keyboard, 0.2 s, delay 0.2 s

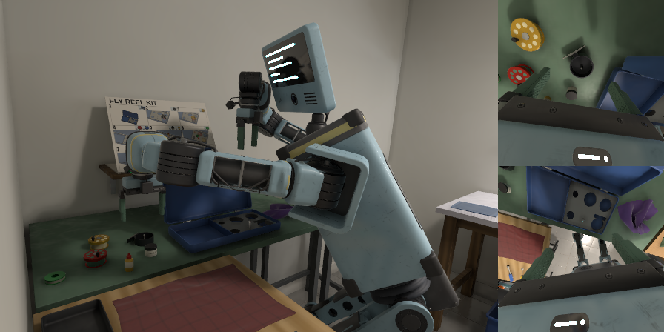R 1 108 1016, 0 100 0, 38 0 93, 110. L -323 334 898, -1 100 -1, 80 1 60, 110. Base. Camera 432, 1 18 98, 100 -5 0

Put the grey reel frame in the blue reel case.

R> a2 f6 w33 e1 L> x41
